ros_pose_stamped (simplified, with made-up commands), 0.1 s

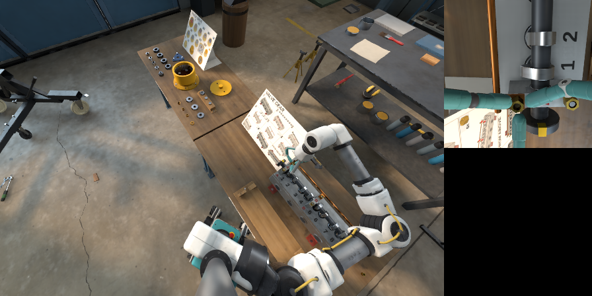R 536 -161 175, 0 0 -100, -48 88 0, 17, tips 0 -14 166, 14 8 167, -12 9 167. Base. Camera 90 21 1017, 39 21 -90, 46 -89 -1
pose: {position: {x: 0.5361, y: -0.1606, z: 0.1748}, orientation: {x: -0.245, y: 0.969, z: 0.001, w: 0.002}}
gripper: {position: 0.0171}
thumb: {thumb_x: 0.0000, thumb_y: -0.0142, thumb_z: 0.1658}
index: {index_x: 0.0136, index_y: 0.0075, index_z: 0.1667}
middle: {middle_x: -0.0124, middle_y: 0.0085, middle_z: 0.1670}
base: {forward: 0.0000, left: 0.0000, turn_left: 0.000}

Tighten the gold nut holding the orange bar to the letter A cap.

pose: {position: {x: 0.5357, y: -0.1612, z: 0.1735}, orientation: {x: -0.403, y: 0.915, z: 0.002, w: 0.001}}
gripper: {position: 0.0192}
thumb: {thumb_x: 0.0000, thumb_y: -0.0154, thumb_z: 0.1659}
index: {index_x: 0.0142, index_y: 0.0077, index_z: 0.1669}
middle: {middle_x: -0.0136, middle_y: 0.0092, middle_z: 0.1670}
base: {forward: 0.0001, left: -0.0002, turn_left: 0.000}
